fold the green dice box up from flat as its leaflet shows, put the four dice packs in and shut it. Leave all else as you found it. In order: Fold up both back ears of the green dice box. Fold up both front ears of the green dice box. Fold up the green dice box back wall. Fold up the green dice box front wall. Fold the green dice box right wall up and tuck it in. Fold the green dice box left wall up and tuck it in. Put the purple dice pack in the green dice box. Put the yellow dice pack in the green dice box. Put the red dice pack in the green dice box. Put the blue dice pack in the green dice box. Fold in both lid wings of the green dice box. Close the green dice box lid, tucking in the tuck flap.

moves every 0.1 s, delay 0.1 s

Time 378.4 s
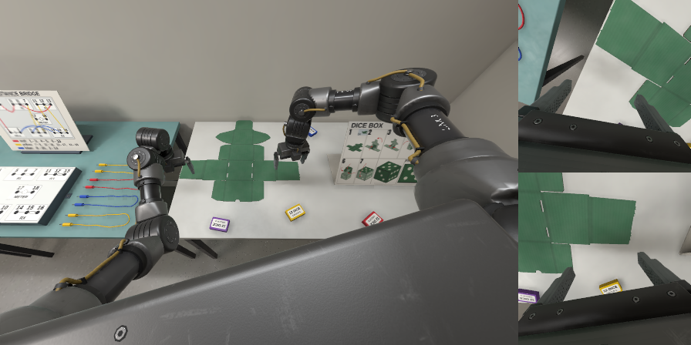C557 R530653362500600500597500526110e582559345 L413656351500600500596500526110e428618278

hold
B497500505
B490500517
B480499533
R498498497 L498498496 B472499548
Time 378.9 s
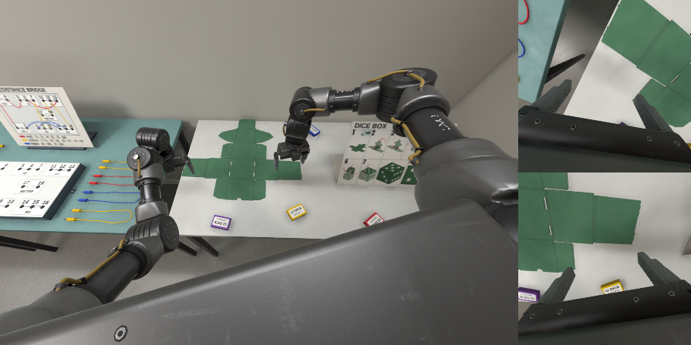C557 R530653362500600500597500526110e583558343 L412656351500600500597500526110e428618279

B465498559
R498497496 L498498496 B461498565
L499500498 B459497568
B461498566
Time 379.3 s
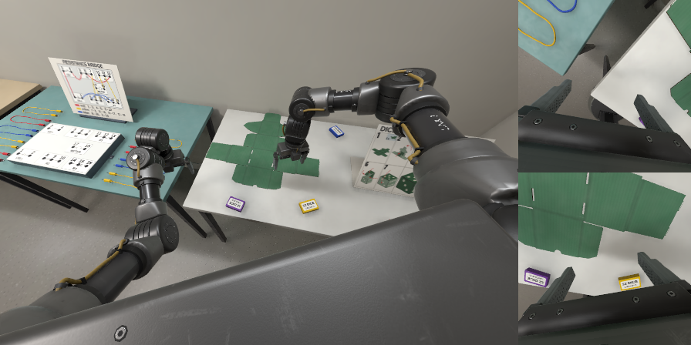C557 R530653362500600500597500526110e585559345 L412656351500600500596500526110e429618283

B464498559
B470499547
L501500502 B479499535
B489500518
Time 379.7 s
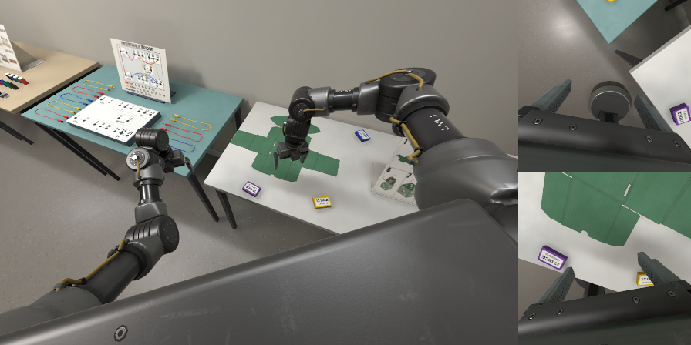C557 R530652363500600500597500526110e583559346 L412656351500600500596500526110e428619281

R502502503 L502501504 B499500505
B511500500
B524500500
L499502503 B535500500
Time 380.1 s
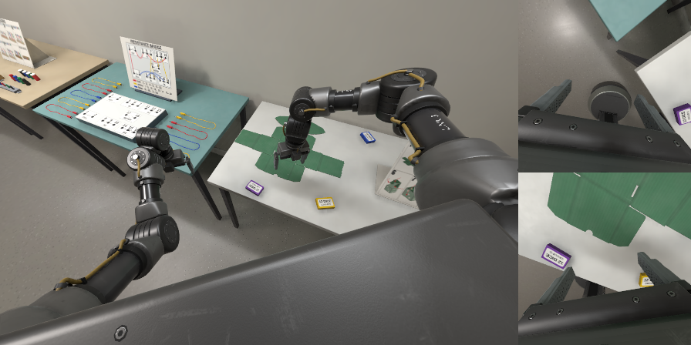C557 R530652363500600500597500526110e582559345 L412656352500600500596500526110e428619278

L498503503 B544500500
B552500500
B558500500
B561500500
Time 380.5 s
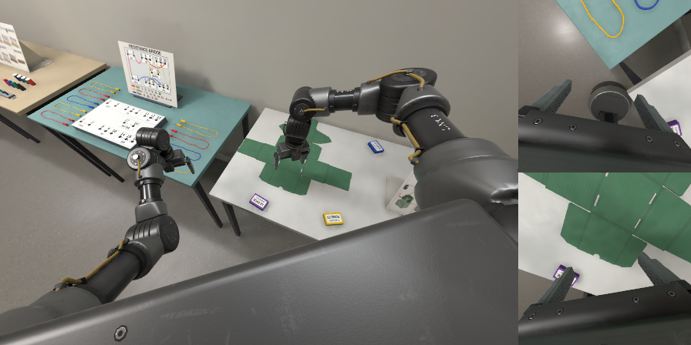C557 R530653362500600500597500526110e583559342 L413656351500600500596500526110e429618276

B561500500
B560500500
B555500500
B548500500
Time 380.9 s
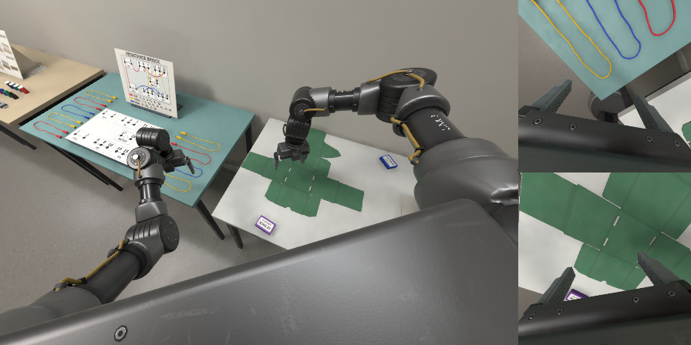C557 R530653362500600500597500526110e583558341 L413656351500600500596500526110e429618275

B538500500
B528500500
B516500500
B506500498
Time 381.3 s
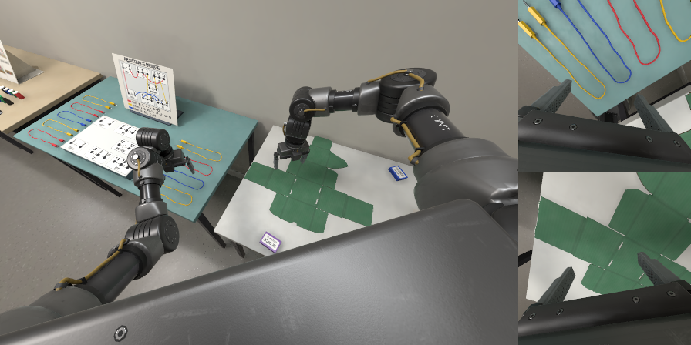C557 R530653362500600500597500526110e582558343 L413657351500600500596500526110e428618276

B500500491
B498500479
R502500499 B498500465
R503501501 L502500502 B498500454
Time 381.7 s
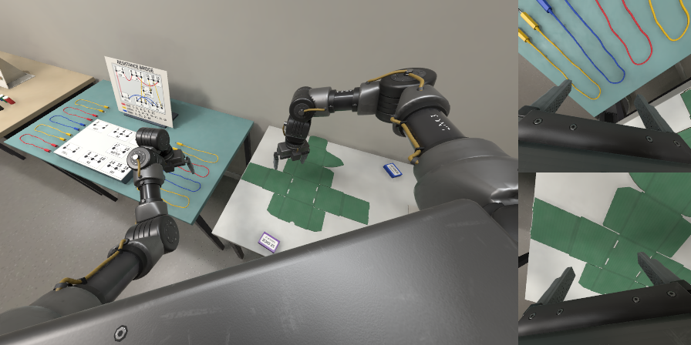C557 R530652362500600500597500526110e581559347 L413656352500600500596500526110e428618278

B497500445
L502500501 B497500436
R501499498 B497500430
R501499498 B496500427
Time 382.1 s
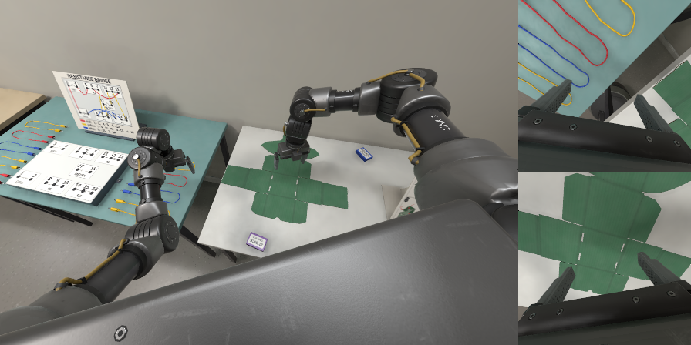C557 R530653362500600500597500526110e579559347 L413656351500600500597500526110e426618276

B496500425
L501499500 B497500425
B497500428
L500500500 B497500434
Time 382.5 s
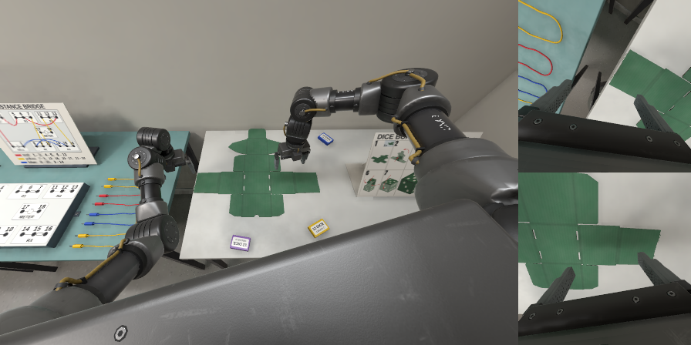C557 R530653362500600500597500526110e579559347 L413656352500600500597500526110e426618277

B497500440
B497500449
L498500499 B498500459
R498499500 L498500499 B499500471
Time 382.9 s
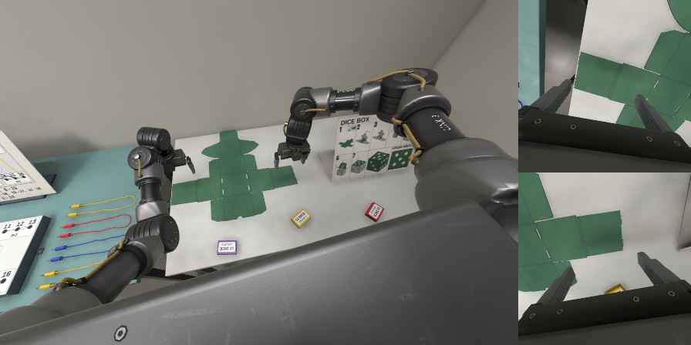C557 R530653362500600500597500526110e580559346 L413656352500600500596500526110e427618278

B499500483
R497500501 L497501499
L498500499
hold
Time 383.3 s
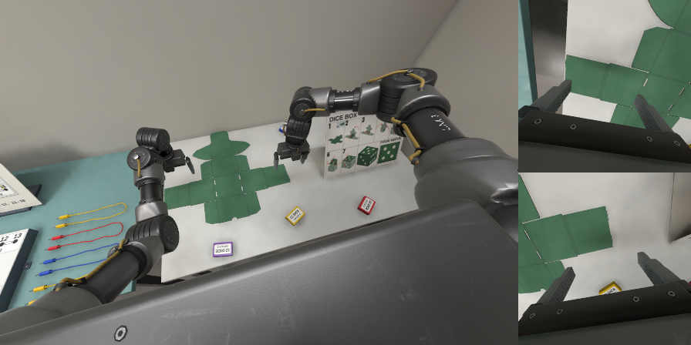C557 R530653362500600500597500526110e582559345 L412656351500600500596500526110e428618278

hold
hold
hold
L500499502
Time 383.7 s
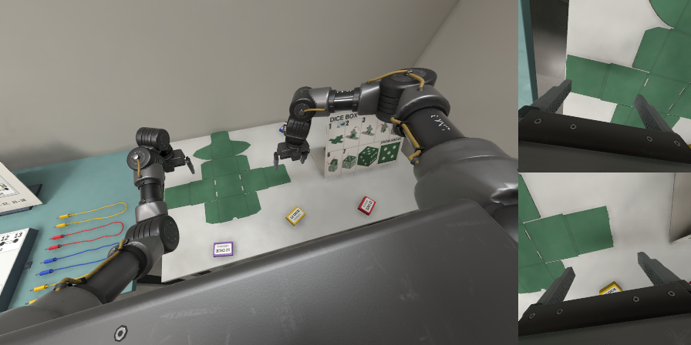C557 R530653362500600500597500526110e582559345 L413656351500600500596500526110e428618278

L499496507502499502500
L498490515506499505500
L499483523509499507500
L501477531512498508500
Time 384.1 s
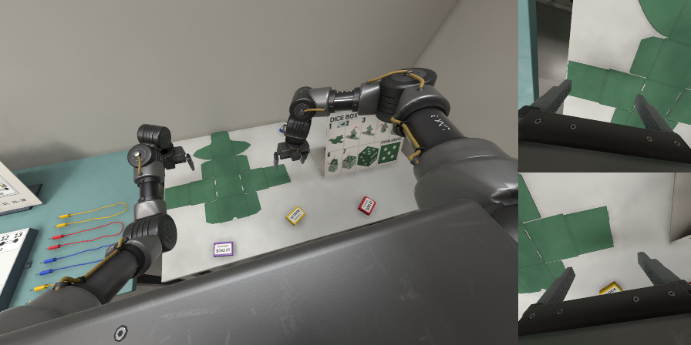C557 R530653362500600500597500526110e582559345 L412653356495600505596503527110e427618279

L504473538516498509500
L507468543519498509500
L512464545521499509500e484483515
L517462545522501507500e482481516
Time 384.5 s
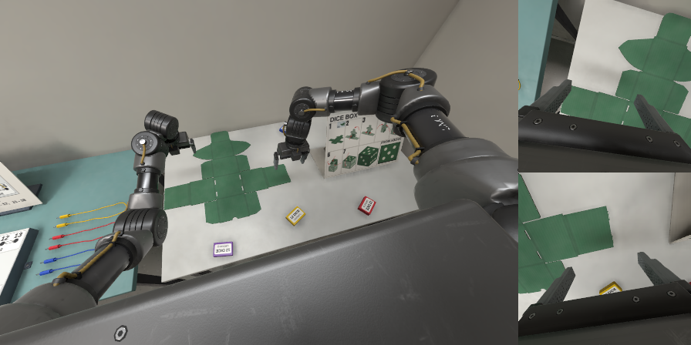C557 R530653362500600500597500526110e582559345 L414641372482594528594509532110e421614283

L524464542523502505500e480480514
L529468538522504503500e478479513
L531474530520506501500e478478512
L532483523517507498500e477477511
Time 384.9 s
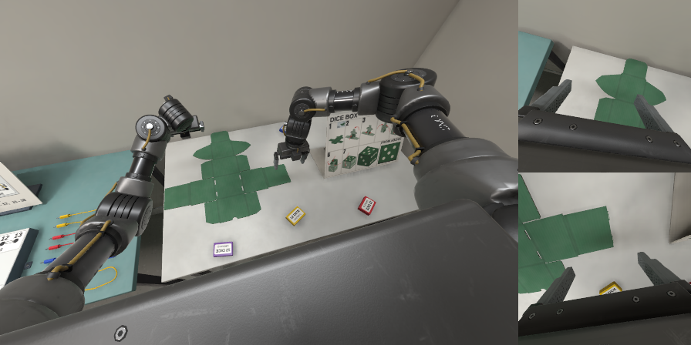C557 R530653362500600500597500526110e582559345 L425627389476579556595506531110e413605290

L531494514513508496500e477476510
L527504506508509495500e477476509
L520513498503508494500e477476507
L512521491499506494500e478476505
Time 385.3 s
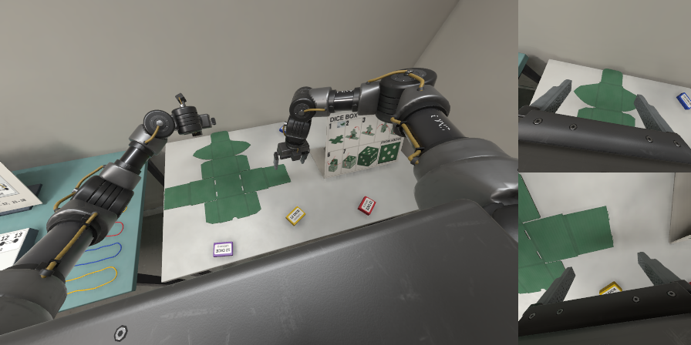C557 R530653362500600500597500526110e582559345 L437626394487570570598497521110e403595294

L502527485496504494500e478477503
L494530481493502494500e479479502
L487531479491500495500e481479502
L483528478490498496500e484481501
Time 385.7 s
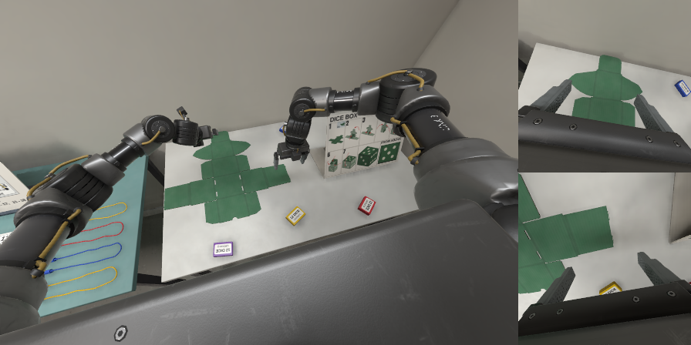C557 R530653362500600500597500526110e582559345 L437637388495575566598491517110e394585296

L481524479491497497500e486484500
L482520481492497498500e490488500
L485516484493497498500e492490500
L489510489495498499500e495493500
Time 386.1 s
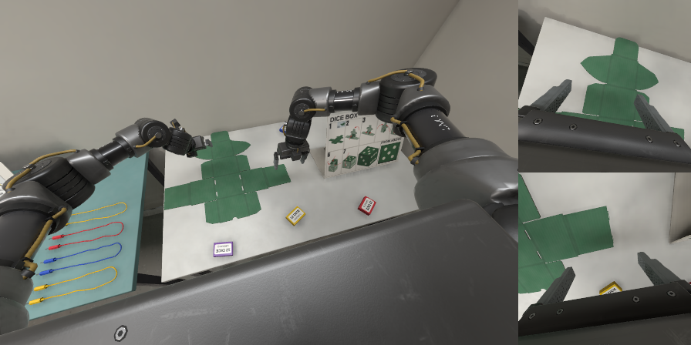C557 R530653362500600500597500526110e582559345 L429647380496582557597489523110e389579296

L494505494e497496500
L498501498499500500500
hold
hold
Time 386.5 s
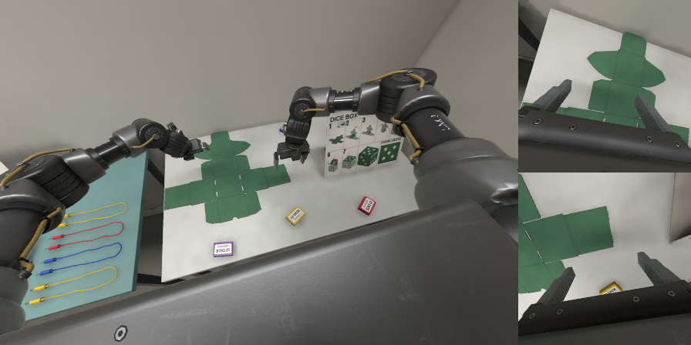C557 R530653362500600500597500526110e582559345 L427649377496584554596489524110e387577295

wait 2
R481507511506500503460 L500521500500500500460
R462514522511501505460 L501541500500500500460
R453517526513501506460 L500552500500500500460
R451517527514501506460 L499552501500500500460e517523497
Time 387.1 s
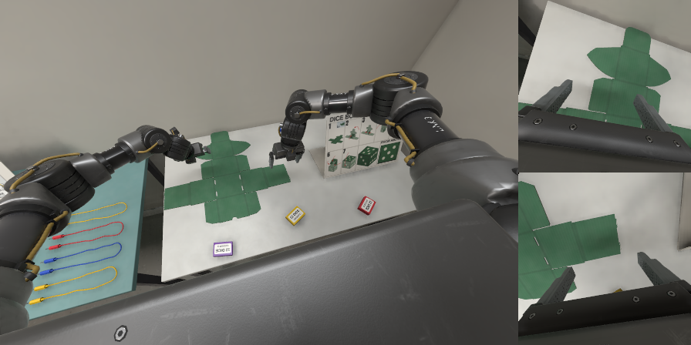C557 R522656367496600507597502526103e577561346 L427657378496584554596489524100e388581295

R452517527514501507460 L499552500500500500460e520522498
R453516526514501507466 L501546499500500500468e521522498
R454516526515501507500 L501529499e514515498
R453517526515501507500 L500511499
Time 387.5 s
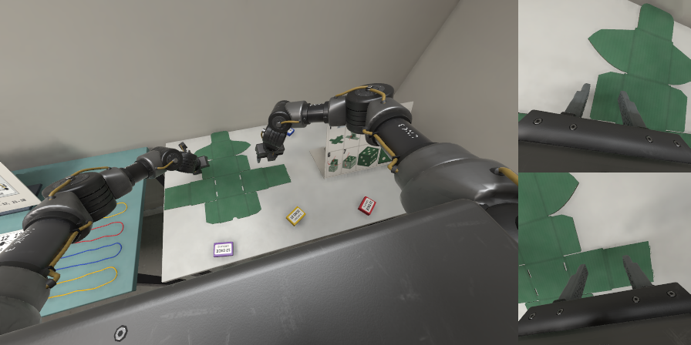C557 R503663378488596526597505525055e565569345 L427678378496585553596489525043e397591294

R453518527514501507500e465521492
R456521525514501506500e463521490
R468529518510501504500e467525486
R482536510506500503500e474528484
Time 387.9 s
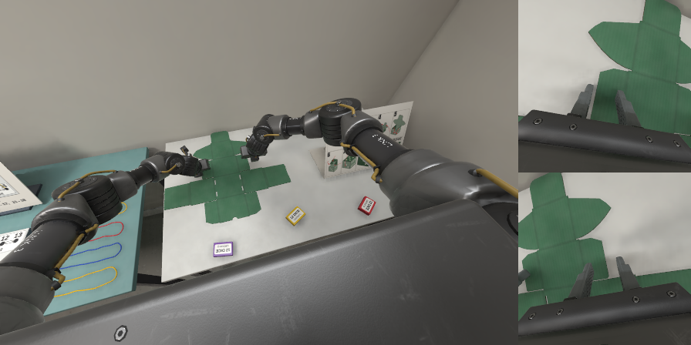C557 R484671389480588544596509525041e550577342 L427681377496585553596489525040e398592293

R493526504
R498510501502500501500
hold
hold
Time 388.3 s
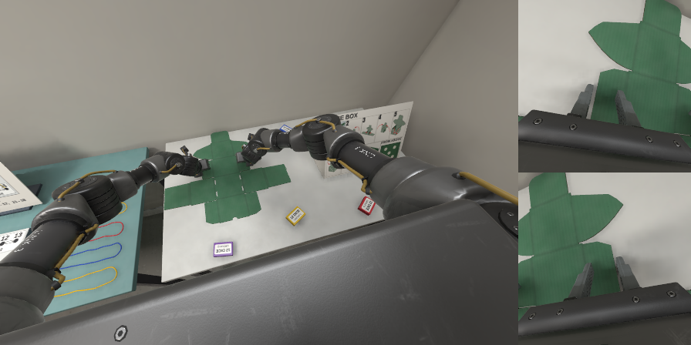C557 R480681391479585549596510525041e542585337 L427681377496585553596489525040e398592293

L500500500
R500501500 L500501500
R501503500 L500503500
R501505499 L500505500
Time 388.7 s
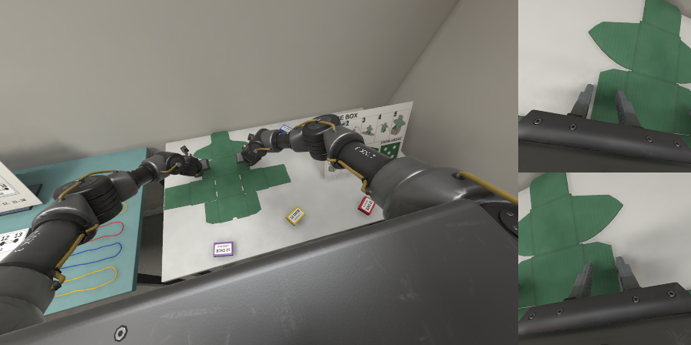C557 R480681391478584549596510525041e543585338 L427681378496585553596489525040e399593293

R501506499 L500506500
R500506500 L500506500
R500506500 L501506500
R500506500 L500506500
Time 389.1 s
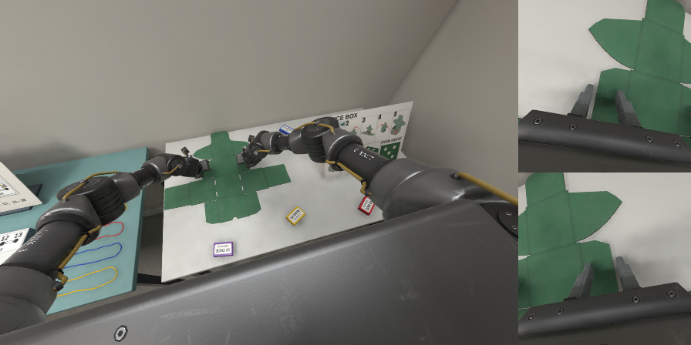C557 R480683391479584549596510525041e542587337 L427683378496585553596489525040e400594293

R500500500 L500500500
hold
hold
hold
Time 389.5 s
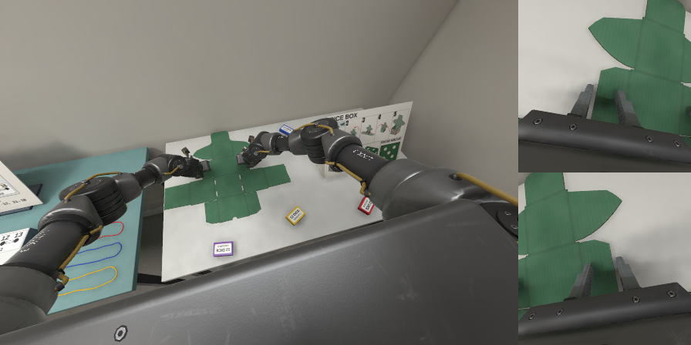C557 R480684391479584549596510525041e542587336 L427684378496584553596490524040e400594293

hold
hold
R496501498 L506501502
R492502497500500501500 L510502503501500500500
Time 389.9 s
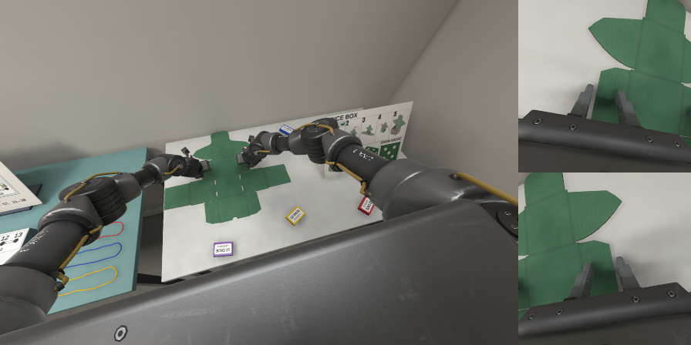C557 R480684392479584549596510525041e542587336 L427684378496585553596489525040e400594293

L509502502
R495502498 L504502501
R496502499 L504502501
R496502499499500500500 L505502501499501500500
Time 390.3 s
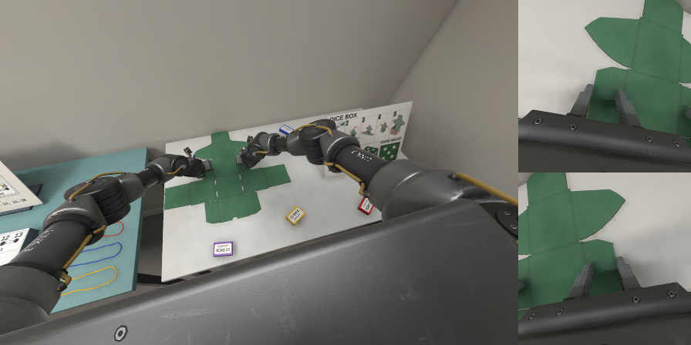C557 R478684391479584550596510524042e540588336 L429684379494584554596490525041e402595294

R496501499501500495500 L505501501498501505500
R495499499502499489500 L505498501497500510500
R495495499502499491500 L505495501498500509500
R495494498 L505494502
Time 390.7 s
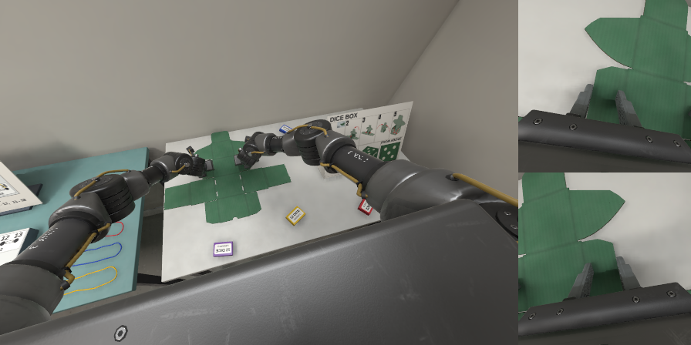C557 R478684391486585551597501524042e535588335 L429683378487585552597499525041e406594296

R494490498498500507500 L506490502502501493500
R492485498496500515500 L508484502504501485500
R489481497495499520500e536491513 L511481502505501481500
R487480495495499520500 L515480503505501480500e474496490
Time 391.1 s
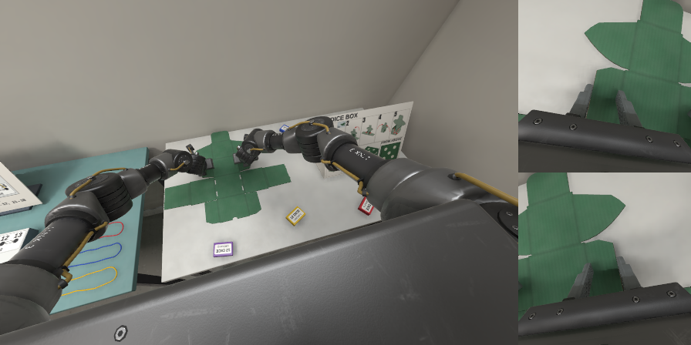C557 R478680391483585550597506524043e539586337 L430680379491584553597494525042e402593295

R483481494495499520500 L518481504505501479500
R480484493494499521500 L521483505505501479500
R477489493494499521500 L524489505505501479500
R476496493494499520500 L525496506505501479500
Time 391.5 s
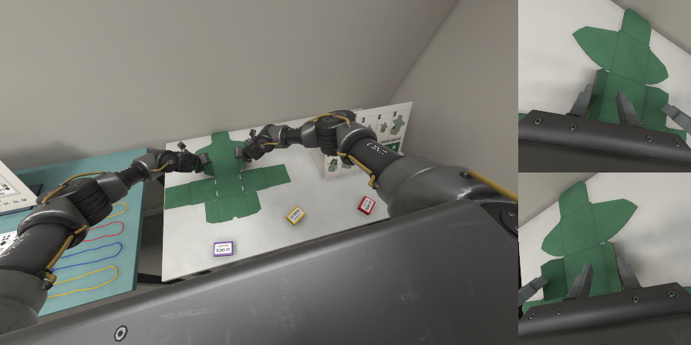C557 R473671391460580546592533523042e552584341 L434671381513580559591468524041e392592291

R478503493495499517500 L522503505504501482500
R482511494495499514480 L517511504502501485481
R487519496495499511500 L512519503501501489500
R493526498496499508462 L507524502501501492462
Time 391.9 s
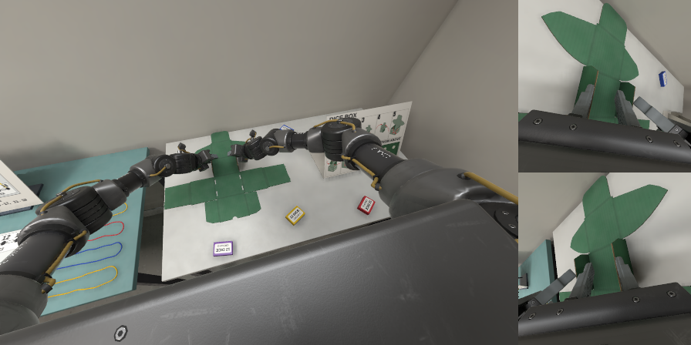C557 R464668389441570542581555521039e555589339 L443668383532570564581445520038e391597288

R493519500e489513491 L507519503501500495500
R495519497e485511492 L506519500
R498521497e484512491 L506521499
R494518499e484511491 L505524499499500500500
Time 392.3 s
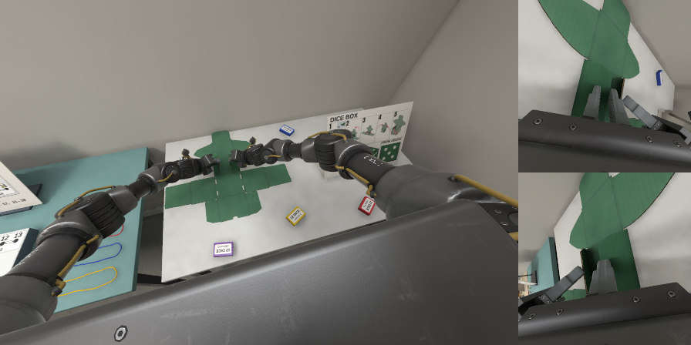C557 R462677387436567539576561520000e551595334 L446675384537566565576438519016e398601287

R495513501e488507494 L504515502
R499504501e496500499 L499505501499500501500
R510486502501500494500 L489486497498500506500
R522471505503500488500 L478471494496500512500e466476502
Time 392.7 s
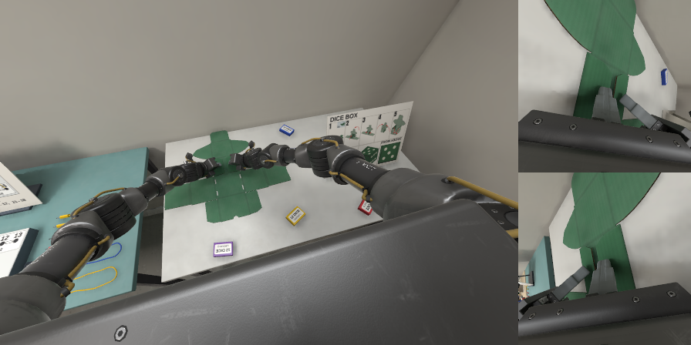C557 R460682386436567539576562520000e547598331 L448682383537566565576438519000e403604287

R530468507504501485500 L471469491496500515500e464472502
R532479502504500485540 L471478486496500516540e471477500
R530488490504500486500 L479489476497500515500e476486494
R526496475504500487500 L489495467497500513500
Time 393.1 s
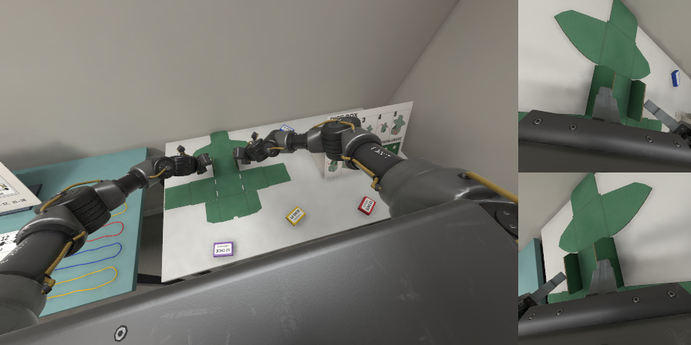C557 R471671388450575542586545522000e557586339 L437671379523576561587455522002e390594287

R522500462504500487500 L497500457498500512500
R522501456504501488500e511498501 L501502451498500513500
R521502453504501488500e507501500 L503503447498499513500e488504487
R522504453504500488500e503506497 L504504449498499512500e492505489
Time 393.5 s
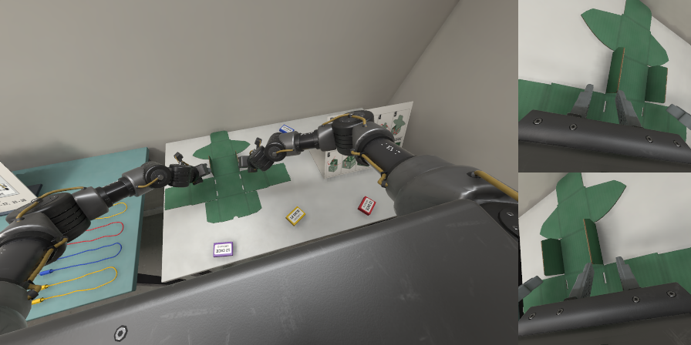C557 R481671374464581547593527524040e563583340 L435671362509581559593473523040e381594281

R520510453504500490500e500512494 L505509450498500510500e496510487
R518516455503500492500e498518491 L506516452499500508500e499513486
R514524456e498521489 L507524455499500505500e500514487
R511527461500500498500e498520489 L508528461e501512489
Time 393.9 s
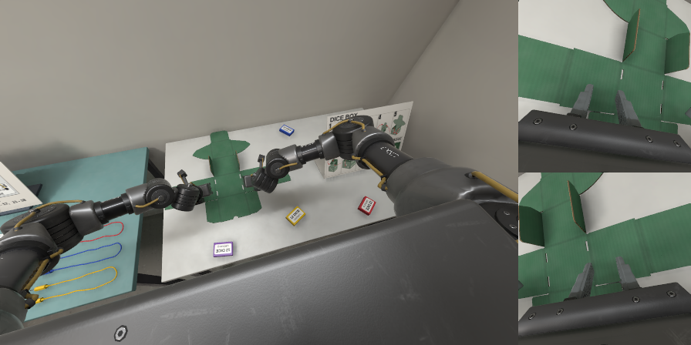C557 R490675355476582552596513525040e564588338 L437674341496582557596488524040e379598276

R507519476 L506519476
R503507492
L500501500
R500501500
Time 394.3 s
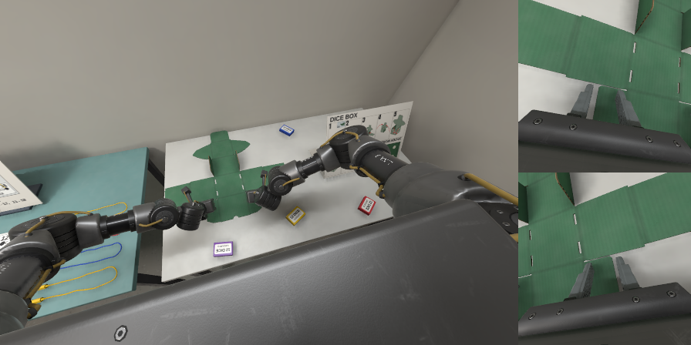C557 R493682344477582552596511525040e564593335 L439682331495582556596489524040e379601273

hold
hold
R500502501 L501502500500499500500
R500504503 L503504501
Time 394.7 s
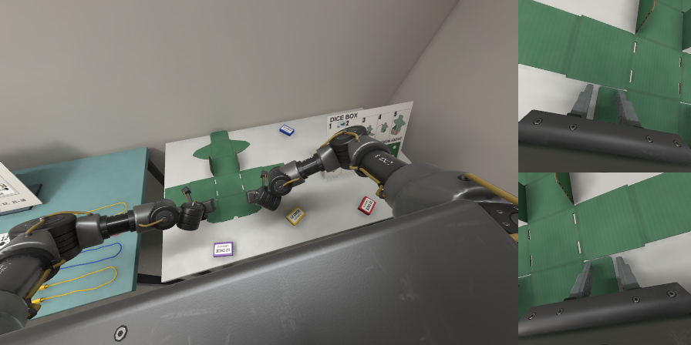C557 R493682344477583552596511525040e564593335 L439682330495582556596489524040e379601273

R500505503500499500500 L504505502
R498504502 L503505502500499500500
R495503500 L506503502
R491502499 L509502502
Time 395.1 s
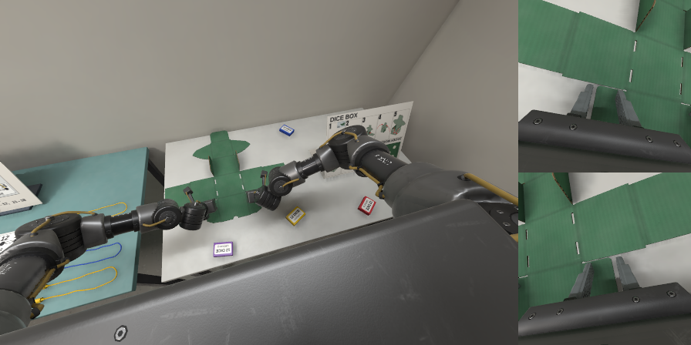C557 R493684345477583552596511526041e564593335 L440684331494582556596490526040e381602273

R490502499 L509502502
L505502502
hold
R495502500500499500500 L504502502500501500500
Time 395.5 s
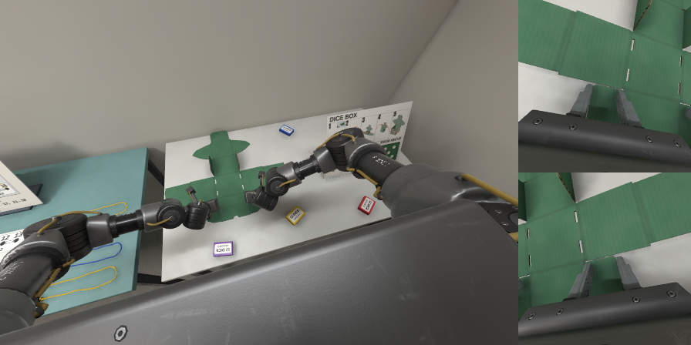C557 R491684345478583552596509525042e562594335 L442684332493582556596491526041e383603274

R495500500502499495500 L504500502498500505500
R495498500503499490500 L504498502497500510500
R494495500502500492500e489517488 L504496502498501508500
R495494499e499511492 L505494501
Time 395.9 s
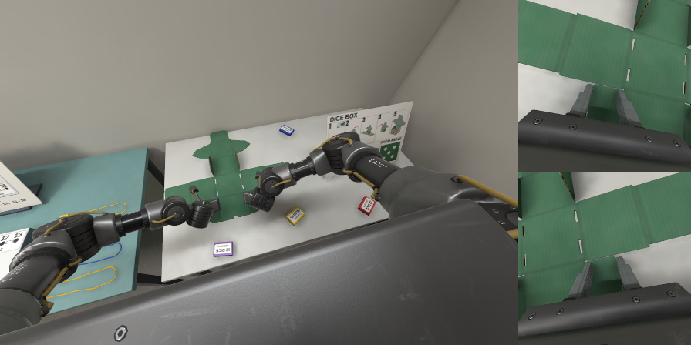C557 R491683345485583554597500526042e559598332 L442683332485583554596500527042e387606274

R494489498498500507500 L506489501502501493500
R493484498496499515500 L508485502504500485500e479483500
R490481497495499520500 L511481503505500481500e474479499
R487480495494499521500 L514480503505501480500e476483496
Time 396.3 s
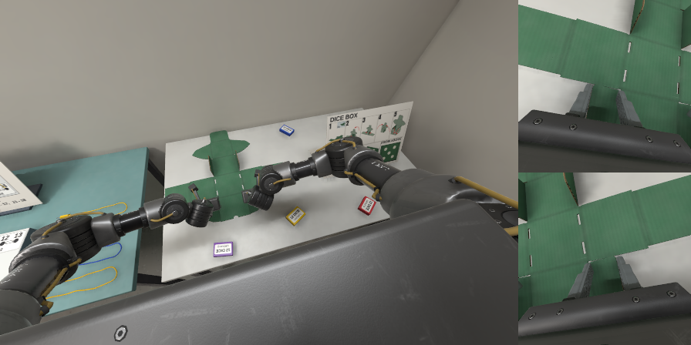C557 R490680345481583553597506525043e563597332 L442680332489582556596494527043e384605273

R483481494494499521507 L518481503505501479507e480488493
R480483493494499521500 L521484504505501478500e484493491
R476488492493499521500 L524489505505502478500e490500490
R475495492493499520500 L525495505505502479500e496506489
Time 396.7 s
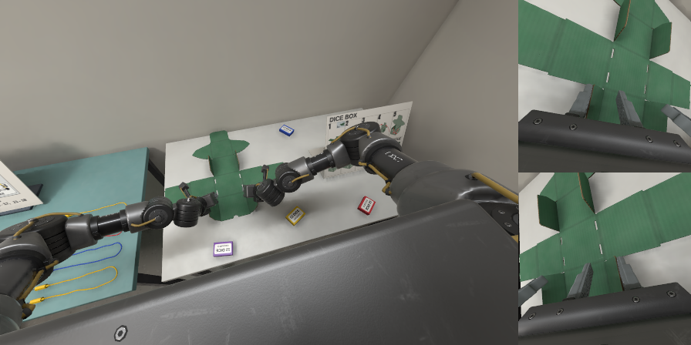C557 R486671345460578549592532524043e572590337 L446671334510578562591468526043e375599272

R477503493493499518500 L523503505504501481500
R483511494494499514480 L519510504502501485480
R489518496495499511500 L513518502501501488500
R492521499497499509460e498515491 L508522502501501491460
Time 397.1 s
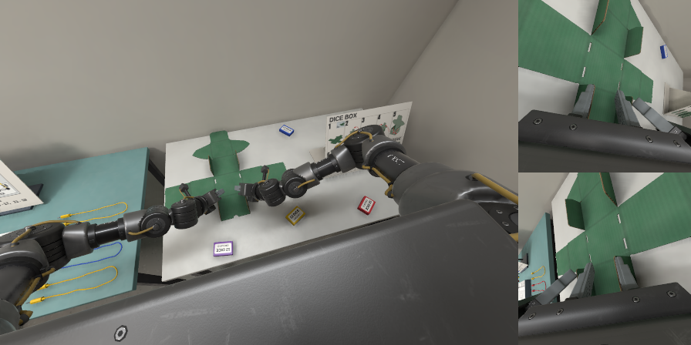C557 R477670341441568543580556521038e574595333 L456670336529568567580444521040e376604267

R494518499 L506519503
R495519497499500502500 L505519500500500498500
R497522497 L504521499
R494518499 L506518502
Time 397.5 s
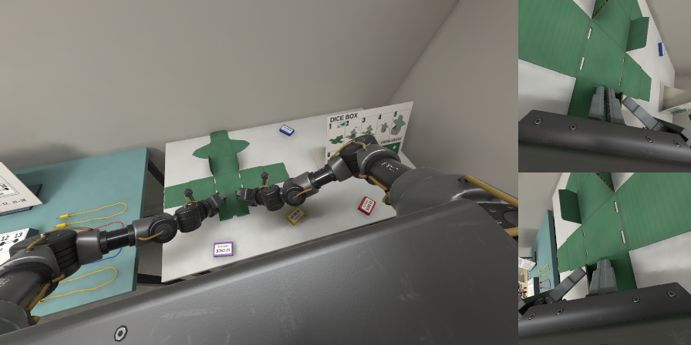C557 R474677340436565541576562521000e573599330 L458677336534565568576439520000e379607265

R496512500 L504512502e508504503
R500503501500500499500 L500503501
R511485503502500494500e506485511 L491487498498500506500
R522470506503500488500e513471519 L480472495497500511500
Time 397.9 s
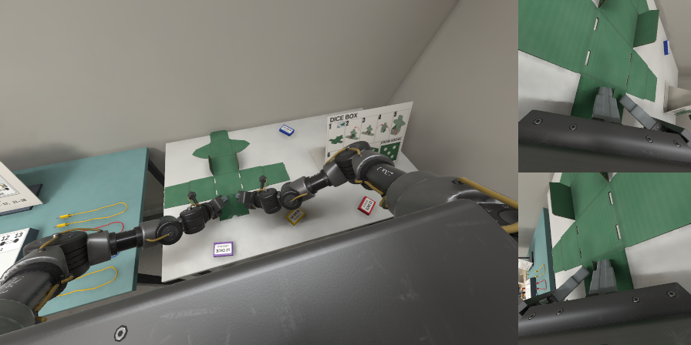C557 R473682340436565541576562521000e570602328 L460682337534565568576439521000e382609265

R528469510504500485500e514467519 L472469494496500514500
R527477512504500483540e507472515 L472478493495501515540
R517484518505500483540e493477514 L480486497492501516540
R504487526506500483540 L489491502490502515540
